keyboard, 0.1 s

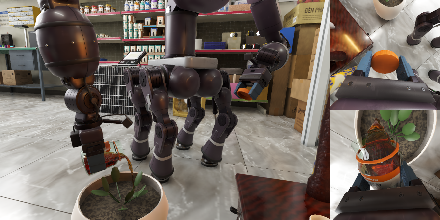R -187 247 489, 11 99 6, 44 1 -90, 71. L 307 79 717, -53 79 -31, -45 5 89, 60. Camera 536, 0 20 98, 100 -2 0

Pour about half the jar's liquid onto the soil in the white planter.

R> r2 k1 x17 L> x15
